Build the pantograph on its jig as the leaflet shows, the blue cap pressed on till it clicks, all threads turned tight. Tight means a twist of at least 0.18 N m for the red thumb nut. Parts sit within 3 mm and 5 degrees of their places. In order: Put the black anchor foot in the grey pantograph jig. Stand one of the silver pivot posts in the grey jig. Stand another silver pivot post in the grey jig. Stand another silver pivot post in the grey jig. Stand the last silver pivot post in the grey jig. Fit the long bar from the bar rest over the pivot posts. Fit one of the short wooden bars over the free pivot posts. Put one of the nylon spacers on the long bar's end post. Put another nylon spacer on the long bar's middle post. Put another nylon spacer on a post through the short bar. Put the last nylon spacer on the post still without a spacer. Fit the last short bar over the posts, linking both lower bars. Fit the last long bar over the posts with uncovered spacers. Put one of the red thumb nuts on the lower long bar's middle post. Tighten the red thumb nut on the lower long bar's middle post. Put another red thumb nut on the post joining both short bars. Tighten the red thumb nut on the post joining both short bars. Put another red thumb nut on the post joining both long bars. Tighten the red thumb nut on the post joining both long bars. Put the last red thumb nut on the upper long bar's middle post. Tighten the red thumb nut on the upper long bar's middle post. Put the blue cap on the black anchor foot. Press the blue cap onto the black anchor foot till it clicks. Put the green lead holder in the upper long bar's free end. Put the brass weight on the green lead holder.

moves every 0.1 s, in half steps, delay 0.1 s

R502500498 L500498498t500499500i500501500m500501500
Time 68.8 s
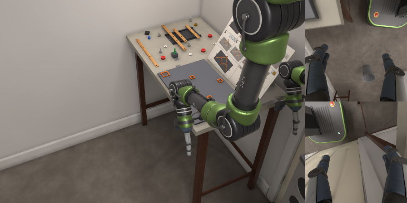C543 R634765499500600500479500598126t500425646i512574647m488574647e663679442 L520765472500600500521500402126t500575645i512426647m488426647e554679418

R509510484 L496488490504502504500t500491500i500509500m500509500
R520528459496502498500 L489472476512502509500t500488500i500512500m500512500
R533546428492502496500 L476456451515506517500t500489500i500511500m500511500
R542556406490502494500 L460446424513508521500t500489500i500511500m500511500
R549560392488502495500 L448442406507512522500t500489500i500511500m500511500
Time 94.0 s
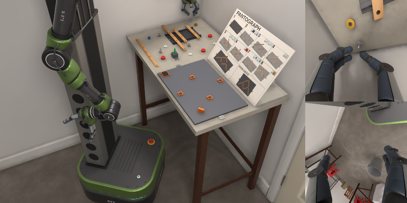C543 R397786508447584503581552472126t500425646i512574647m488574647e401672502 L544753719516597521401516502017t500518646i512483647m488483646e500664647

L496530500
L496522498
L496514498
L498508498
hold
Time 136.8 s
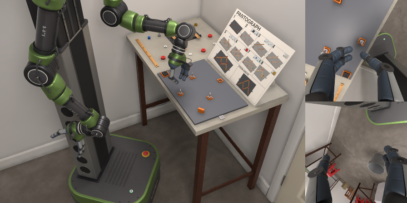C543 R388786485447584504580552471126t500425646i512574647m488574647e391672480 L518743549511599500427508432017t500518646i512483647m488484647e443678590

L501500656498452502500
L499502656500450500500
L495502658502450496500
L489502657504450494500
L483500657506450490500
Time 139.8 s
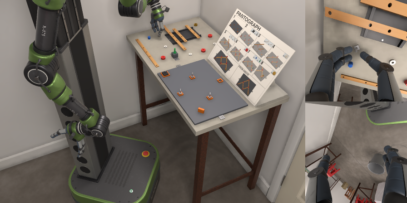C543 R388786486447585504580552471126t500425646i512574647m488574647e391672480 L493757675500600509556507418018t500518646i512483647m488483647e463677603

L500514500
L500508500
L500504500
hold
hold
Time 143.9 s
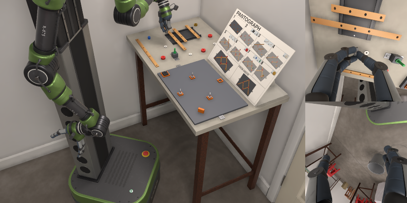C543 R388786485447584504580552471126t500425646i512574647m488574647e391672480 L506743655502599513549510413000t500507646i512492647m488497647e460679587

L578500372506516496500
L578500372506516496500
L578500374506516496500i500506498m500502499
L578500374508516498500
L578500372508516498500
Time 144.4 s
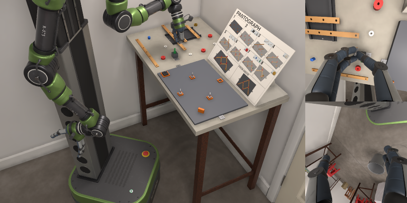C543 R388786485447585504580552471126t500425646i512574647m488574647e391672480 L525743624505598519537516408000t500507646i512492647m488497646e448679576

L580500372506516498500
L580500372506516498500
L580500374506516498500
L580500374506516498500
L582500374506516498500
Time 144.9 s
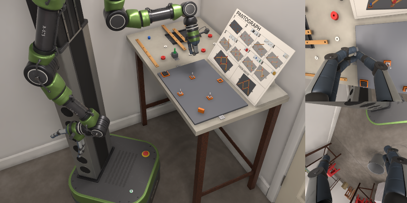C543 R388786485447585504580552471126t500425646i512574647m488574647e391672480 L540743598508597524526521406000t500507646i512492647m488497646e447679581

L582500372506516498500
L582500372508516500500
L578504376508514500500
L567518395506512500500
L550534420504510500500
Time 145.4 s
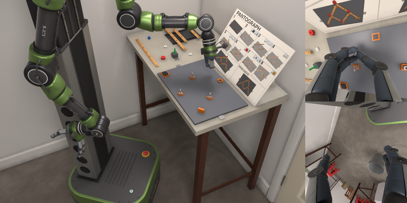C543 R388786485447584504580552471126t500425646i512574647m488574647e391672480 L559744568512595530515528405000t500507646i512492647m488497646e466679583

L528540453
L511532479
L502518496
hold
hold
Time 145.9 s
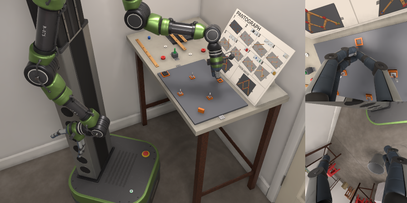C543 R388786485447584504580552471126t500425646i512574647m488574647e391672480 L563750562512594530512529405000t500507646i512492647m488497646e471679581

L498500502
hold
hold
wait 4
L514508503
L528516507502500498500
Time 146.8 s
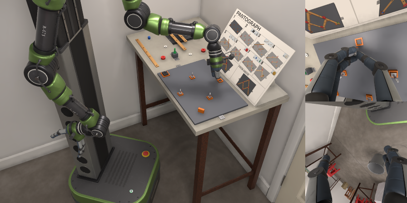C543 R388786485447584504580552471126t500425646i512574647m488574647e391672480 L563750562513595530512529405000t500507646i512492647m488497646e471679581

L530520507
L520518503
L510514502
L502510500
L496506498
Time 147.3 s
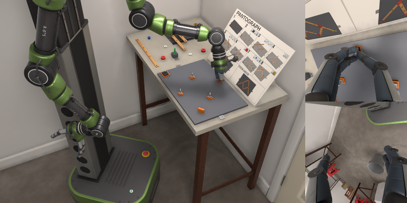C543 R388786485447584504580552471126t500425646i512574647m488574647e391672480 L568755563513594531512529405000t500507646i512492647m488497646e477678580

L496502494
L496500494
L498500496498500502500
L498502502486500507500
L502502508472500509500
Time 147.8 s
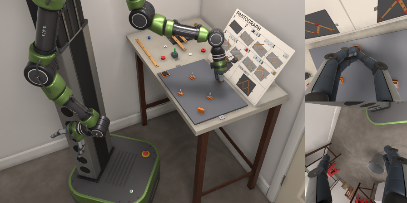C543 R388786485447584504580552471126t500425646i512574647m488574647e391672480 L568755562513595530512529405000t500507646i512492647m488497646e477678580

L503504514465500514500
L505504516463500514500
L503502512474500509500
hold
hold
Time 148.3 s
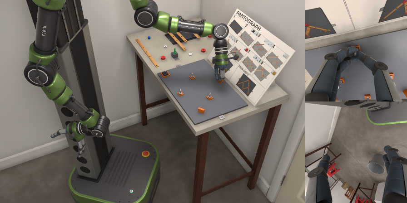C543 R388786486447584504580552471126t500425646i512574647m488574647e391672480 L568756564504600507511507401000t500507646i512492647m488497646e481677583

L500500500
L500500500500500500500
hold
Lt500498499i500504498m500501499
Lt500499500i500501500m500501500
Lt500501500i500499500m500499500
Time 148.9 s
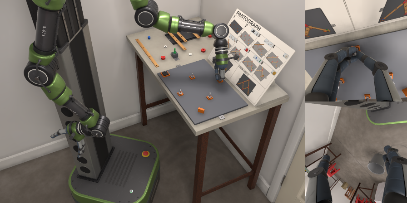C543 R388786485447584504580552471126t500425646i512574647m488574647e391672480 L569756564504600507511507401000t500507646i512492647m488497646e482677583

Lt500502500i500498500m500498500
Lt500504500i500496500m500496500
Lt500505500i500495500m500495500
Lt500509499i500491499m500489500
Lt500507499i500495499m500490500
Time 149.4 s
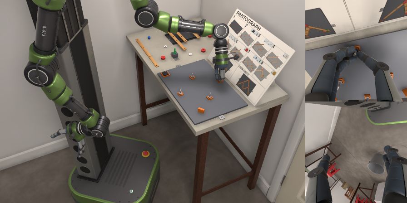C543 R388786485447584504580552471126t500425646i512574647m488574647e391672480 L569756564504600507511507401002t500511646i512489647m488494646e482677583

hold
Lt500501500
L498496500
L498490500
L498480500
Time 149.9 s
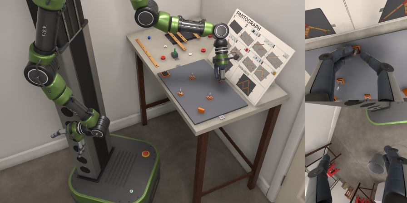C543 R388786485447584504580552471126t500425646i512574647m488574647e391672480 L569756564504600507511507401016t500517645i512484646m488484646e481677583

L498468500
L498458500
L498450500
L498448500
L498462502
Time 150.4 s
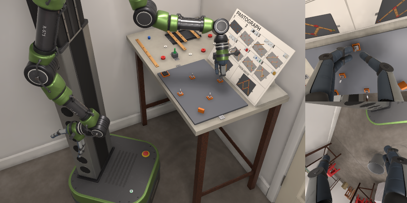C543 R388786485447584504580552471126t500425646i512574647m488574647e391672480 L569748564504600507511507401015t500517645i512484646m488484646e479677583

hold
hold
hold
Lt500501500
Lt500509503i500492503m500491503
Lt500526505i500474505m500474505
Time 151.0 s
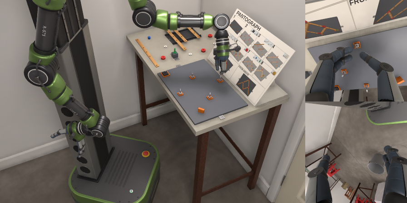C543 R388786485447584504580552471126t500425646i512574647m488574647e391672480 L569745564504600507511507401018t500518646i512483647m488483647e479677583

Lt500546503i500459503m500459503
Lt500547499i500451498m500451498
Lt500533496i500463495m500463495
Lt500519495
hold
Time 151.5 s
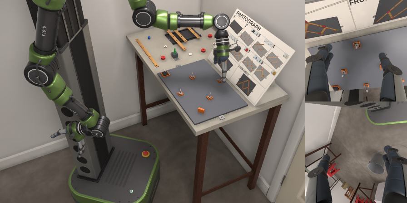C543 R388786485447584504580552471126t500425646i512574647m488574647e391672480 L569745564504600507511507401121t500569648i512431648m488431648e479677583

hold
L491500512498492500500t500497500i500504500m500504500
L483500527498484498500t500488500i500512500m500512500
L474500545498474498500m500512500
L469500558498468498500t500490499i500511499m500511499
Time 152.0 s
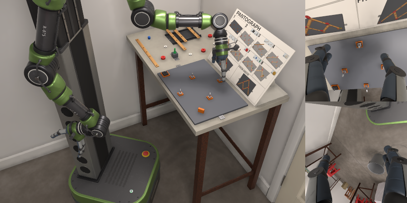C543 R388786485447584504580552471126t500425646i512574647m488574647e391672480 L566745568504600506519506402111t500565646i512437647m488437647e475678584

L463500568498464498500t500490499i500511499m500511499
L459502572498460498500t500489500i500511500m500511500
L459502574498458498500t500488500i500512500m500512500
L460502576498458498500t500488499i500513497m500513496
L460500576498458498500t500488495i500512493m500512492
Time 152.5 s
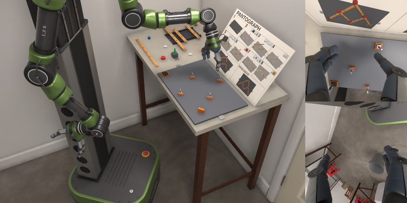C543 R388786485447584504580552471126t500425646i512574647m488574647e391672480 L558745584503600505547503412079t500550645i512453646m488454646e463679585

L460500576498458498500t500488490i500513487m500513486
L459502574498458500500t500486485i500512486m500512487
L459502574498458500500t500488488i500511490m500511491
L460502576498458500500t500489493i500511496m500511497
L458504576500458500500t500490497i500509499m500506499
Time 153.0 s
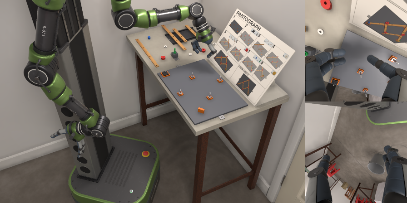C543 R388786485447584504580552471126t500425646i512574647m488574647e391672480 L550746599502600504571501430044t500532631i512471631m488471631e456679584

L460502576500458498500t500494499i500505500m500505500
L459502574500458500500t500495500i500504500m500504500
L460502576498458500500t500498499i500502499m500503499
L459502574498458500500t500498500i500501500m500502500
L459502574498458500500
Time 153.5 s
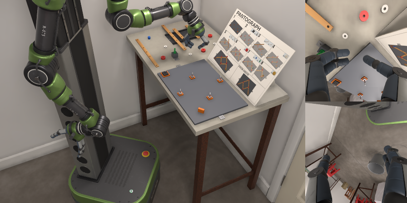C543 R388786485447585504580552471126t500425646i512574647m488574647e391672480 L541746616502600502590499456028t500523629i512478630m488478630e451679580

L459502574500458500500
L460502576500458500500
L460502576500456500500
L460502576500458500500
L461502576500458502500
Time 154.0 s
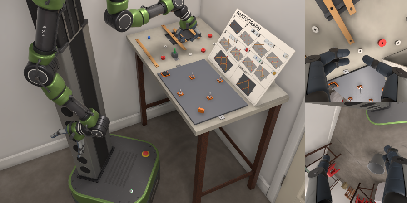C543 R388786485447585504580552471126t500425646i512574647m488574647e391672480 L532747633502600501599498489027t500523629i512478631m488478631e450679578

L461502574498458502500
L461502576498458502500
L460502576500458500500
L459504574500458500500
L461508568500460502500
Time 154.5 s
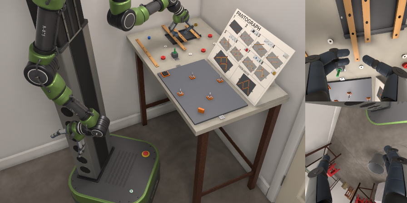C543 R388786486447585504580552471126t500425646i512574647m488574647e391672480 L524748650501600500598499521027t500523629i512478631m488478631e454679579

L467514560500466502500
L478524541500476502500
L487528525500486500500
L494520510
hold
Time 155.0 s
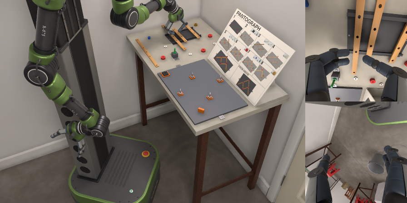C543 R388786486447585504580552471126t500425646i512574647m488574647e391672480 L518752661500600499591500541027t500523629i512478631m488478631e457679583

L500502498
L500500498
hold
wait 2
L496518506
L494534510
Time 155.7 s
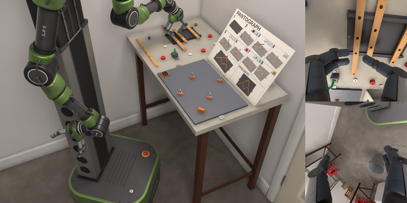C543 R388786486447585504580552471126t500425646i512574647m488574647e391672480 L518753661500600500591500541027t500523629i512478631m488478631e457679583

L493542512
L495538512502498502500
L494532508
L496524504
L498516500
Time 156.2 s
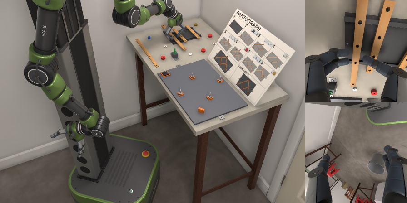C543 R388786486447585504580552471126t500425646i512574647m488574647e391672480 L517762664499600500591500542027t500523629i512478631m488478631e459680586

L500510500
hold
hold
hold
Lt500496500i500504500m500504500
Lt500495500i500505500m500505500
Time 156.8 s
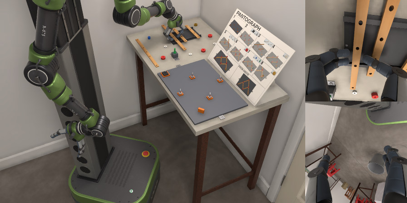C543 R388786486447585504580552471126t500425646i512574647m488574647e391672480 L517763664499600500591500542026t500522629i512479631m488479631e459679586

Li500505500m500505500
Lt500495500i500505500m500505500
Lt500495500i500505500m500505500
Lt500495500i500505500m500505500
Lt500500501i500505500m500501500
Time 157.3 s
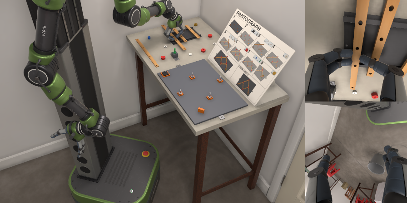C543 R388786486447585504580552471126t500425646i512574647m488574647e391672480 L517763664500600500591500542012t500515630i512486631m488486631e459679586

Lt500499499i500501499m500501499
Lt500497497i500502498m500502498
Lt500496497
Lt500496498m500503499
L500496500
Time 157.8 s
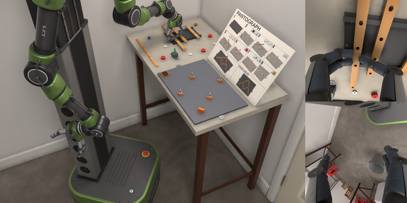C543 R388786486447585504580552471126t500425646i512574647m488574647e391672480 L517763664500600500591500542009t500513627i512487630m488487630e459679586

L500492500i500502499
L500482500t500497499i500503499m500503499
L500472498
L500464498t500496498i500503499m500503498
L498462498
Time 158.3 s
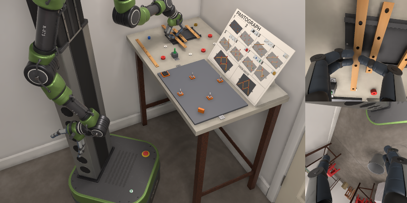C543 R388786486447585504580552471126t500425646i512574647m488574647e391672480 L517760664500600500591500542008t500513628i512487630m488487630e459680585

L498462500
L498468500
L500478500
hold
hold
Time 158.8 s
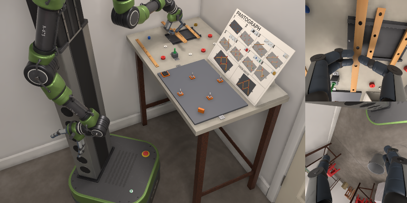C543 R388786486447585504580552471126t500425646i512574647m488574647e391672480 L517753664500600500591500542008t500513628i512487630m488487630e458680584

hold
L500472490500506500500
L499450476500518500500
L499448438500542498500
L499468400498568498500
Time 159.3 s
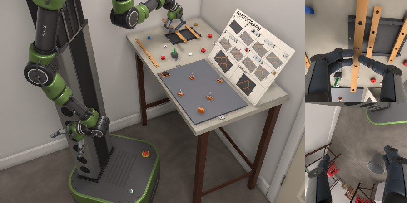C543 R388786486447584504580552471126t500425646i512574647m488574647e391672480 L517746660500600501595500532008t500513628i512487630m488487630e456679580

L498484376498586498500
L500494368500592498500
L502498366500594498500
L506502366498594498500
L512502367498596498500
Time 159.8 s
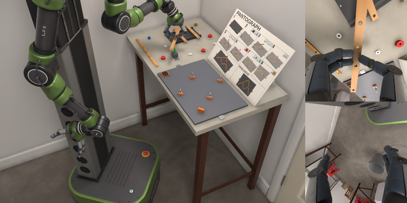C543 R388786485447585504580552471126t500425646i512574647m488574647e391672480 L517744634501600501596499471008t500513628i512487630m488487630e449678571

L516502369498594496500
L522500369498594496500
L528500371500594496500
L532500370500594498500
L536500372500594498500
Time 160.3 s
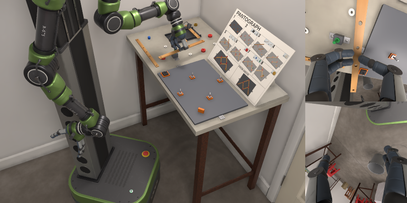C543 R388786485447585504580552471126t500425646i512574647m488574647e391672480 L522744602503600500546499411008t500513628i512487630m488487630e439677573

L540502372500594498500t500495497m500503499
L542504376500592498500
L535518392500578498500
L528532417500560498500
L516538451500536498500
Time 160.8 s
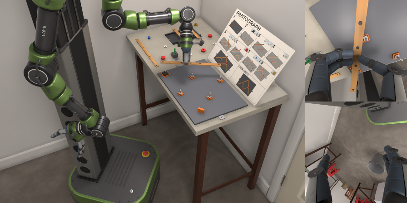C543 R388786485447584504580552471126t500425646i512574647m488574647e391672480 L529747576504600499484500401008t500513628i512487630m488487630e446679583

L507534478
L502520494
hold
hold
hold
L500502502498500498500
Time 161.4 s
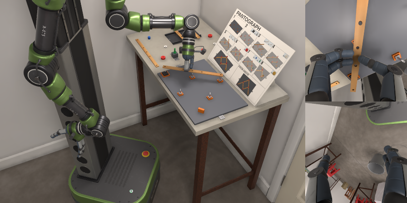C543 R388786485447585504580552471126t500425646i512574647m488574647e391672480 L530752574504600499477500403008t500513628i512487630m488487630e448679583

L500504502498500496500
L500506502
L500506502500500496500
L500508502
L500512500
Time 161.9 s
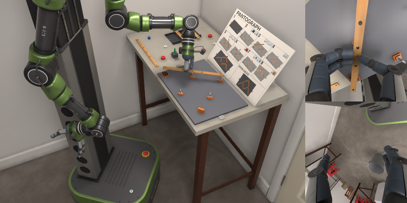C543 R388786485447585504580552471126t500425646i512574647m488574647e391672480 L531753574507600498476499403008t500513628i512487630m488487630e447679583

L500514500
L500516500
L500514500
L500514502
L498508500
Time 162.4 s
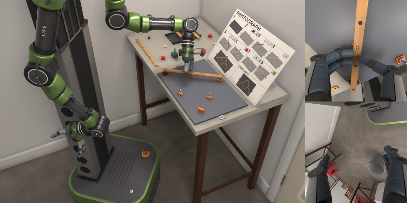C543 R388786485447585504580552471126t500425646i512574647m488574647e391672480 L531756574507600498477500403008t500513628i512487630m488487630e448679583

hold
L498504498
L500504498
L502504500
L500506500
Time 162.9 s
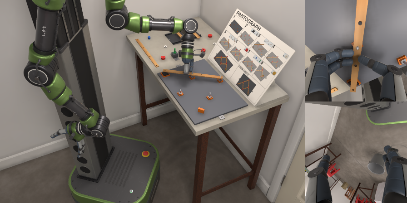C543 R388786485447585504580552471126t500425646i512574647m488574647e391672480 L531757574507600498477500403008t500513628i512487630m488487630e448679583

L498510500
L498512500
L500512500
L500512502
hold
